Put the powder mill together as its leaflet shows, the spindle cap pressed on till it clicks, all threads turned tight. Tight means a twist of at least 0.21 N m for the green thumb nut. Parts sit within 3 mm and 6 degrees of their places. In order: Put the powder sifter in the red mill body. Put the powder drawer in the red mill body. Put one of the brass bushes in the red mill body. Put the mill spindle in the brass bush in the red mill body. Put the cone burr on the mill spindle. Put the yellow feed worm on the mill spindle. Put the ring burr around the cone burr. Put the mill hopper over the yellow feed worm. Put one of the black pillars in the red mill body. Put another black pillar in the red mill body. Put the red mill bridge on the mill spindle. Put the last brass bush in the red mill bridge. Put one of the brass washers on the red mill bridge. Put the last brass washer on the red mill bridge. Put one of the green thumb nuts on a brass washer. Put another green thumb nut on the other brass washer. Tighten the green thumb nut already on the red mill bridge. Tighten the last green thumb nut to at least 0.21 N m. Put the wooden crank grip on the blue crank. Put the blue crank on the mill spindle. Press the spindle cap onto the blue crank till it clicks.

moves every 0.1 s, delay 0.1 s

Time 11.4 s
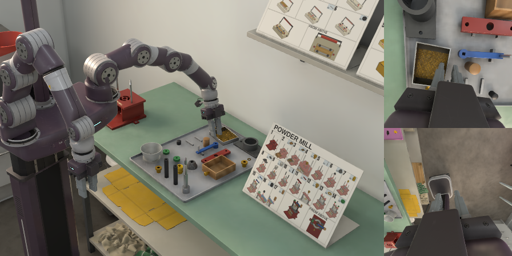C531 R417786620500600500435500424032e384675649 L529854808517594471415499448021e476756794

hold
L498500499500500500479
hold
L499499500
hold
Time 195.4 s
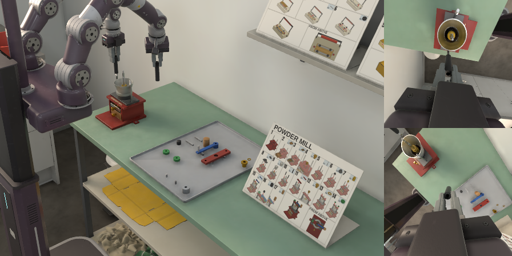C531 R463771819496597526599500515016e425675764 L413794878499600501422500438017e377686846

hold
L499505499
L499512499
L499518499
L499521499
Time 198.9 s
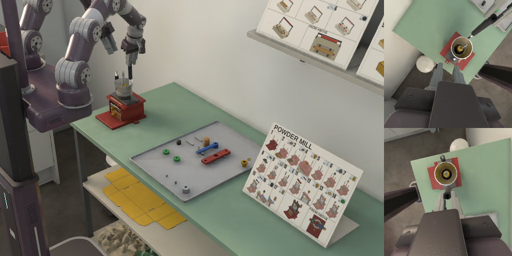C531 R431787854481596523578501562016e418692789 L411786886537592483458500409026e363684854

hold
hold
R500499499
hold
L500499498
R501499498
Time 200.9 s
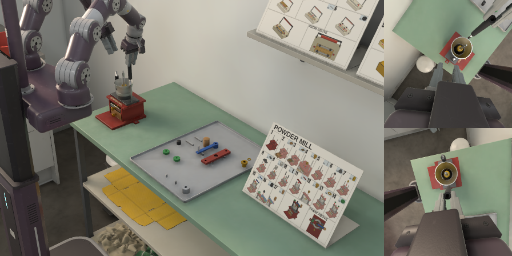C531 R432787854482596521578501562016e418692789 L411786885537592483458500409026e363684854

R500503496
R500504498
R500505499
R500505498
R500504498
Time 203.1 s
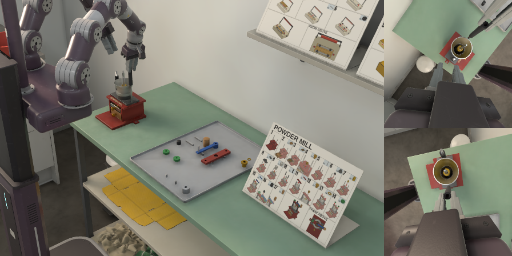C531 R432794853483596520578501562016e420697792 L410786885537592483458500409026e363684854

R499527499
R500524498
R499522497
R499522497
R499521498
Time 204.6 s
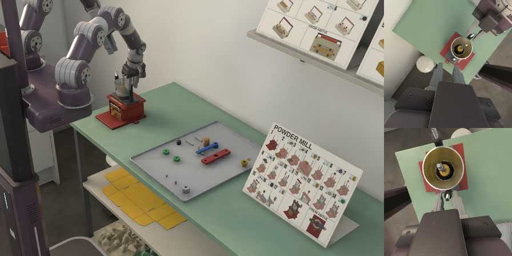C531 R432815853483597520579501561026e421709797 L411786886537592483458500409026e363684854

R508478487501504500500
R516476474501508501500
R524478463501512501500
R529481456501515501500
R531483454501516501500
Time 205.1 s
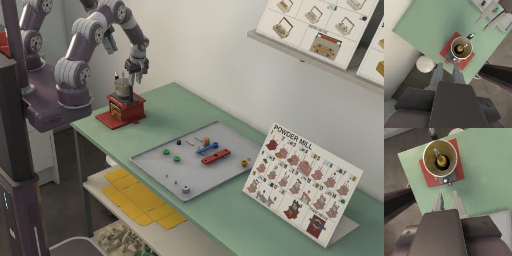C531 R438806844485596523585501553026e424699789 L411786885537592483458500409026e363684854

R532483454501516501500
R532484454501516500500
R532484453501516500500
R531484453501516500500
R531484453501516500500
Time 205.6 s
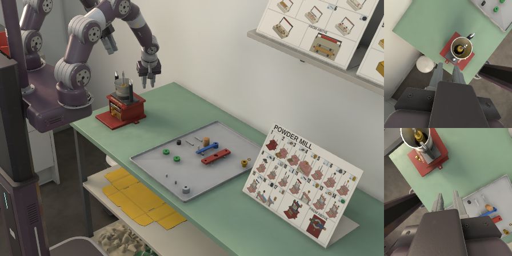C531 R456796818492595531597500523026e431685768 L411786885537592483458500409026e363684854

R532484453501516500500
R531485454501515500500
R529486458500514500500
R524488464500512500500
R517491474500509499500
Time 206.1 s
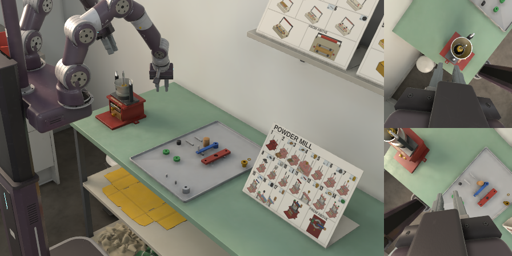C531 R470789797500594534600501498026e433680755 L411786885537592483458500409026e363684854

R511494483500506499500
R505497491
hold
hold
hold
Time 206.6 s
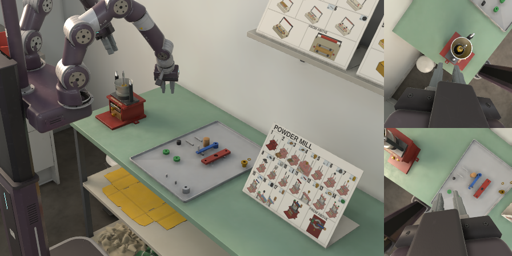C531 R475786789504594535599500489026e433679750 L411786885537592483458500409026e363684854

hold
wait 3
B500498500
B500491500
B500481500
B500471500
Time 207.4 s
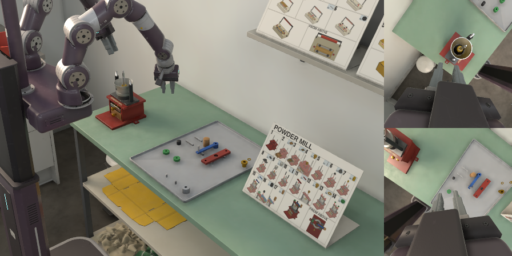C531 R476786788504594534599500489026e436679747 L412786884537591483458500409026e366684851

B500461500
B500451501
B500443501
B500438500
B500435500
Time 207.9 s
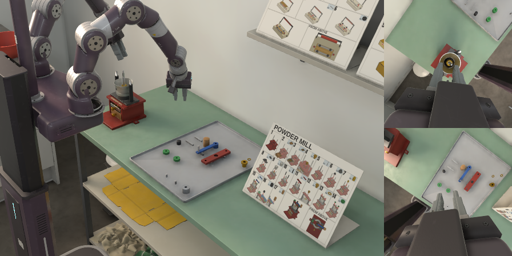C531 R492786768504594534599500489026e452679726 L428786864537592483459500409026e382684830

B500432501
B500431501
B500433500
B500436500
R498499501 B500439501
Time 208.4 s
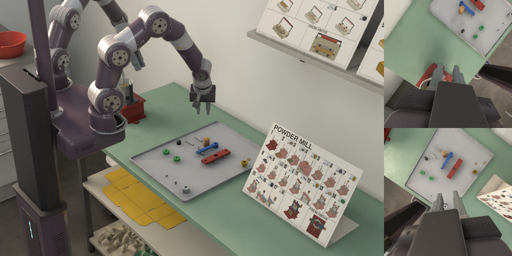C531 R515786740504594534599500489026e475679699 L450786836537592483459500409026e404684803

B500447501
B500454500
B500463500
B500473500
B500484500
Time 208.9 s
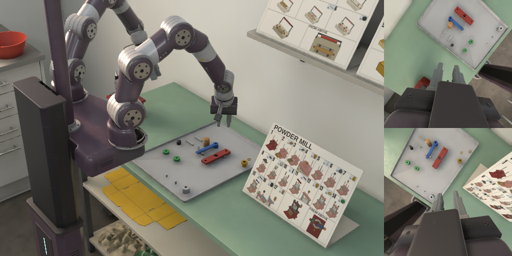C531 R531786721504594535599500489026e489679682 L465786817536592484459500409026e418684785

hold
hold
hold
hold
hold
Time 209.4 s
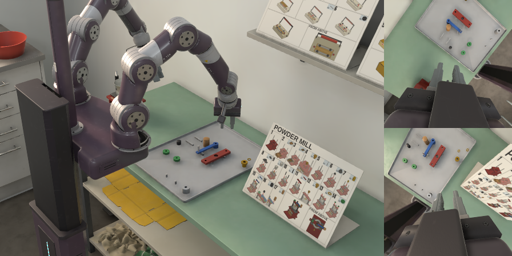C531 R531786720504594534599500489026e489679680 L466786816537592483459500409026e419684784

hold
hold
hold
hold
L503504497501498501522
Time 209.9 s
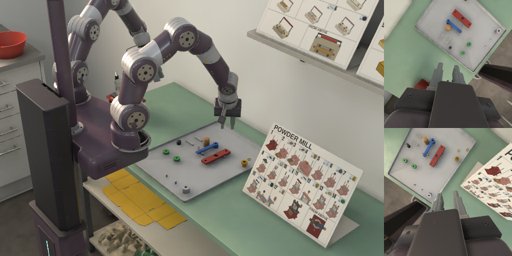C531 R532786719504594534599500489026e490679680 L467786815537592483459500409026e419684784

L509510492502495503500
L518519485502490505500
L526526480503486506500
L530531477503483507500
L532534475503481508500
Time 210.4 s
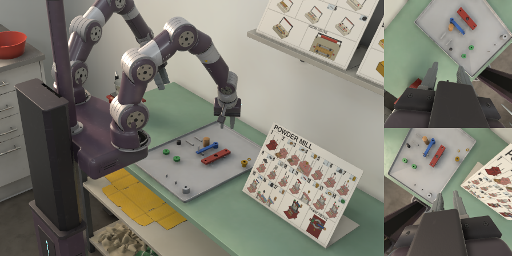C531 R532786719504594534599500489026e490679680 L474794810532594491471500404048e426686781

L533534474503481507500
L533533474502482506500
L534533474501482505500
L534534474501481503500
L534534474500481502500
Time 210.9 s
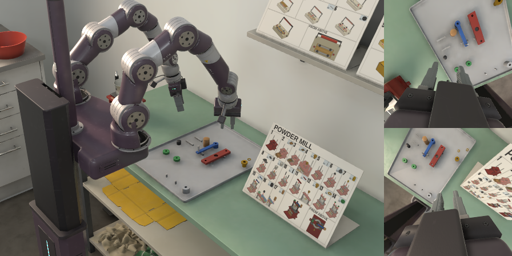C531 R532786719504594534599500489026e489679680 L492812797521598503504502400048e446699774

L534533474500482500500
L535534474501482497500
L535533474502482494500
L536534474503482491500
L535532476504482489500
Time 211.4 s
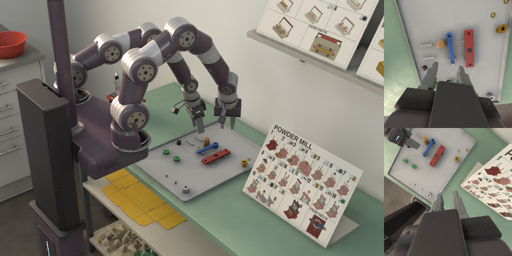C531 R532786719504594534599500489026e489678680 L512833782520597512541503409048e463722760

L532529479504484489500
L527523482504487490500
L519516488504491493500
L511510493503494495500
L505504497
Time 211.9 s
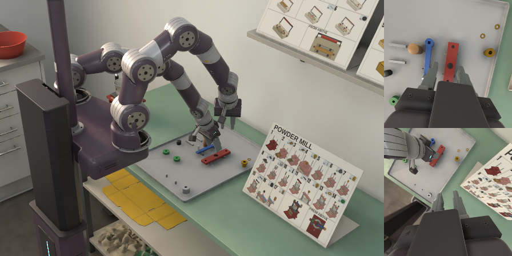C531 R532786719504594534599500489026e489678680 L526845772530592524561501421048e466738750

hold
L500499500500500499500
hold
hold
hold
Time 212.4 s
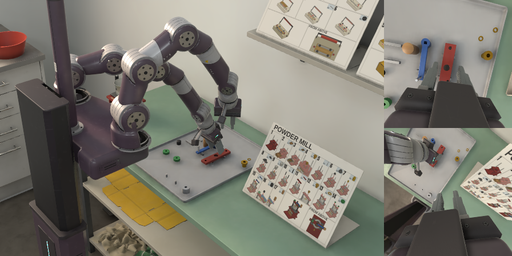C531 R532786719504594534599500489026e489679680 L528846771531592525562500422048e466739749

hold
L498499501
L497499502
hold
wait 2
L498503500
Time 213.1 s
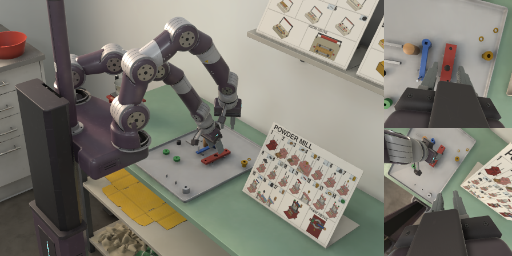C531 R532786719504594534599500489026e489679680 L527846772532592525562500422048e466739750

L498508501
L499514502
L499517502
L499514501501500499500
L499509500
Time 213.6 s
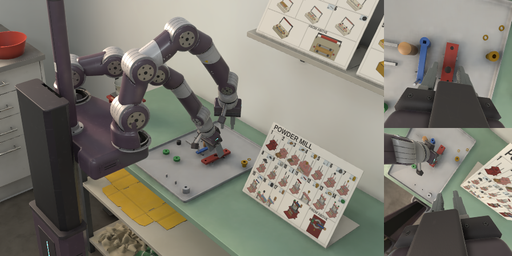C531 R532786719504594534599500489026e489679680 L527853772531592525562500422048e465747750

hold
L498501499500501500460
L499499500500501500460
L498499500500500500463
hold
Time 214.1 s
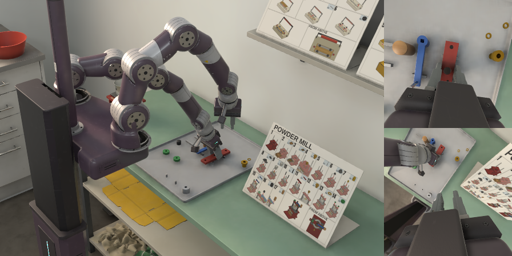C531 R532786719504594534599500489026e489679680 L527855772532591526562501421032e465748750

L498498500
L499492500
R498500500500500500518 L498484500500501500500
R500504503500501500500 L494472501499505502500
R503509508500503500500 L488463502497511505500
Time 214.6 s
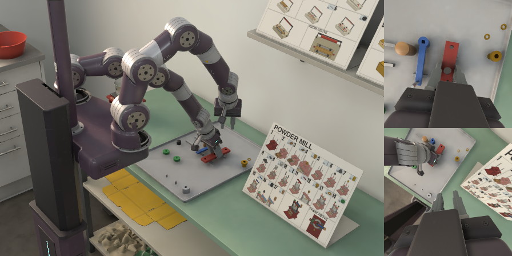C531 R532787719504594534599500489028e490679680 L527852772532591526562501421032e465745750

R506517515500506500500 L483460504496517508500
R509524520500507499500 L478464506497521510500
R513531525500509499500 L476464508497525511500
R515534528501511499500 L475462508498527511500
R516537530501512499500 L475459507499529509500
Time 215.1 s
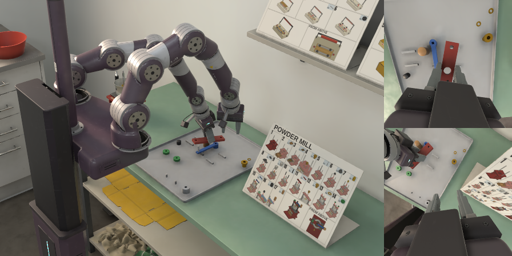C531 R538800729508594533597500477044e498691690 L517832775523597511528504404032e463718758

R516537530501511499500 L474458507500530506500
R515537530500511499500 L474457508499530502500
R516537531500512499500 L474456509498530498500
R516537530501512499500 L475458508497530495500
R516537530501511499500 L476459507496530494500
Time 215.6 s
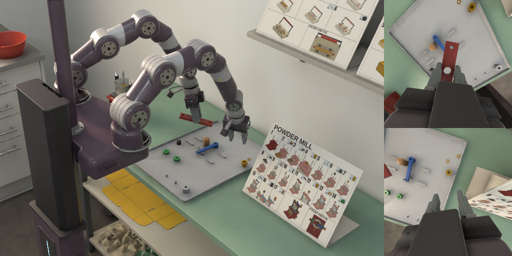C531 R546818743513594530591500459044e505707702 L506812779521598500479504402032e454701763

R515537530501511499500 L477459506495529493500
R515537528501511499500 L477459505493528492500
R512535522501508499500 L480463505493526493500
R507530514501505499500 L482470504494521495500
R503523506 L487477502495516497500
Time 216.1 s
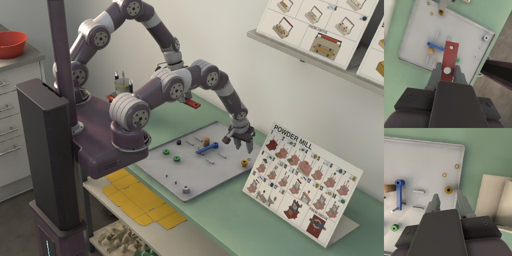C531 R555840759519594527582500442044e509735713 L493791784527593476431501428032e437685771

R501515501 L491484500497511498500
R501508499 L495491500498506499500
hold
L499498499
hold
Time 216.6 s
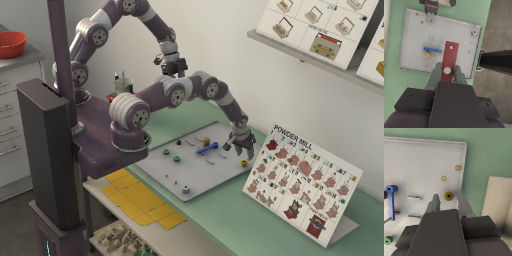C531 R556846760520594528581500441044e509740713 L490786784525591468422500437032e435685772

hold
hold
hold
L500498499
L500498498
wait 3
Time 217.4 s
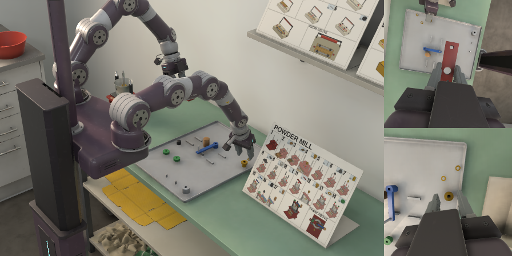C531 R556846760520594528581500441044e509740713 L490785784525591468422500437032e436685772

R498503499
R498508499
R498514499501501500500
R499517499
R498515498
R499509499
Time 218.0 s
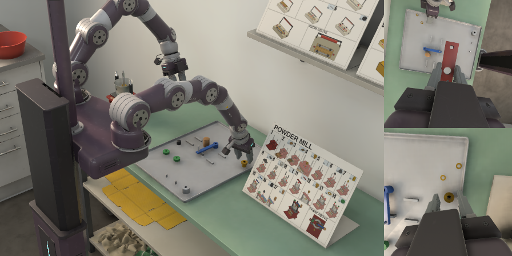C531 R555852760520594528580501441044e508746713 L490785784525591468422500437032e436685772

R499504499
hold
hold
hold
R499498499500500499460
R499498499500500499460
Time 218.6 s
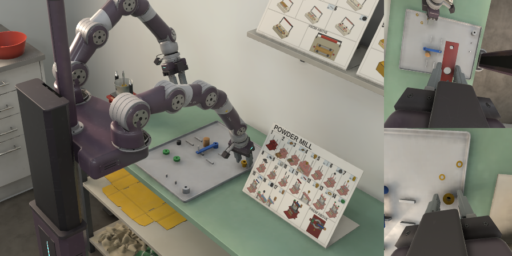C531 R555855759520594528580501441044e508749713 L490785784525591468422500437032e436685772

R499499499500500500460
R499499499500500500490
R499498499500500500490
R499492499500500500490
R499483499
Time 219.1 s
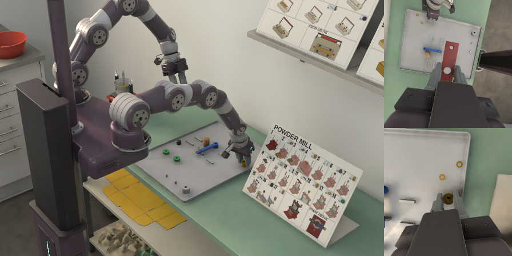C531 R555855759520594528580500441026e508748713 L490786784525591468422500437032e436685772

R495471498
R489461496
R481454493
R475452492
R473452491
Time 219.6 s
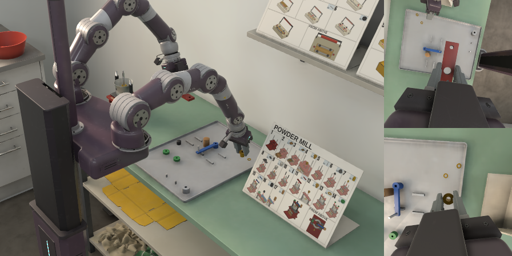C531 R550837758521593528580500440026e505724713 L490786784525591468422499438032e436685772

R473452491
R474453491
R474453491
R474453491
R474452491
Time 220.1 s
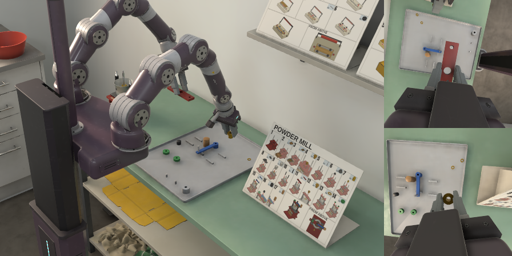C531 R538814754521594528580500441026e498703710 L490786784525591468422499438032e436685772

R473452491
R474454491
R477459492
R482467494
R487476496
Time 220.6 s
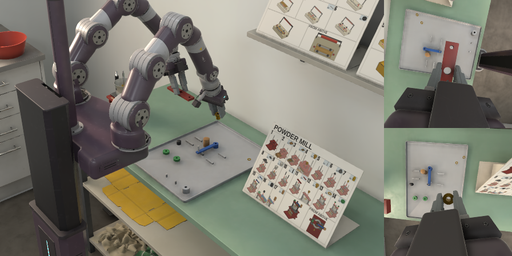C531 R524789750521594528580500441026e483679701 L490785784525591468422499437032e436685772

R491485497
R496492498
hold
hold
hold
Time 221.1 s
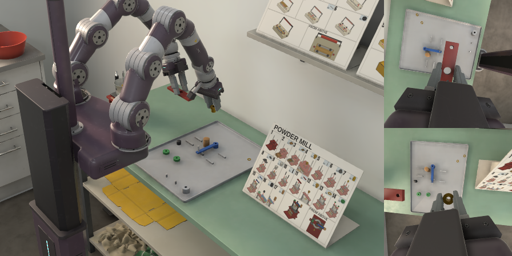C531 R521783749521594528580500441026e480676699 L490786784525591468422500437032e436685772

hold
B500505500
B500514500
L498499501 B500524499
B500533499
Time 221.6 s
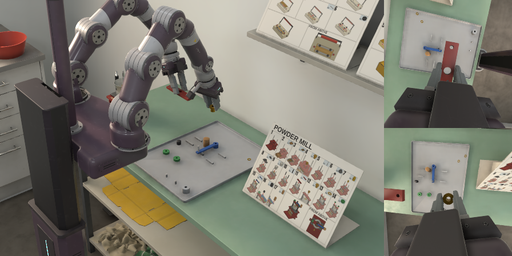C531 R519784752520594528580501440026e477676703 L488785787525592469422500438032e432685776

R495498504 B500541499
B500550499
B500557499
B500563499
B500566499
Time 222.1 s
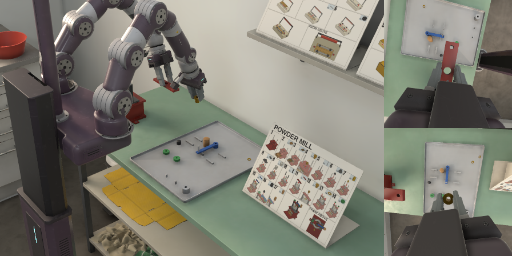C531 R501783774521594528580500440026e460676724 L471786808525591468422500438032e416685797

B500568499
B500569499
B500569499
B500567499
B500564499
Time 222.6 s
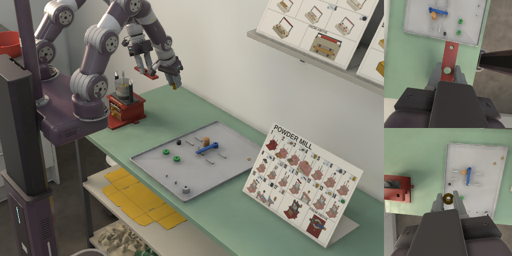C531 R479783802521594528580500440026e437676752 L448786837525591468421500438032e393685825

B500558499
B500552499
B501546499
B501537500
B500527500
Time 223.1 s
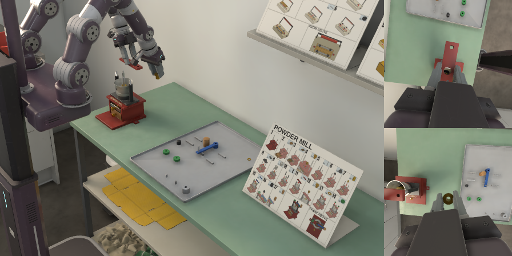C531 R462783823521594527580500440026e421676772 L432786858525591468421500438032e378685846

B499518500
hold
hold
hold
hold
